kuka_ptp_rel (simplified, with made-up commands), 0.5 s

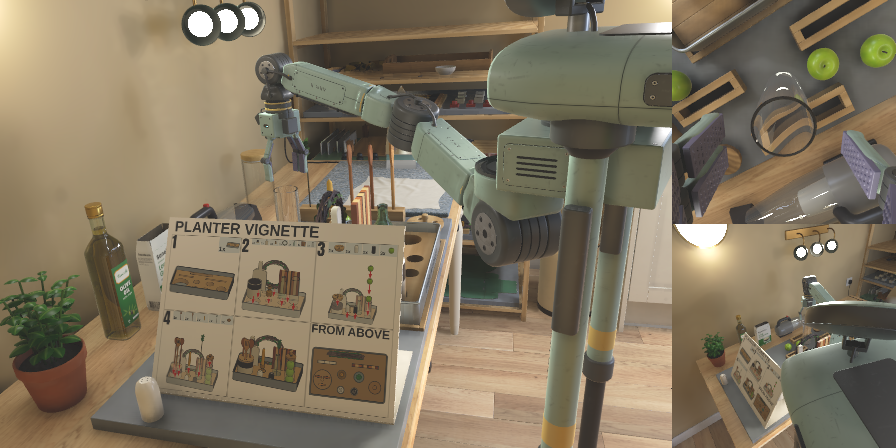R joints 40 107 -82 47 -81 107 20, 855 -166 244, 0 1 -100, 18 98 1, 86. Torso joints 617. Base. Camera -44 840 625, 56 -74 -37, -81 -58 -7

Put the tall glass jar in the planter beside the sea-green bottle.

PTP_REL {A1 -0.10, A2 -1.02, A3 -0.59, A4 0.24, A5 -0.50, A6 -0.93, A7 -0.11}
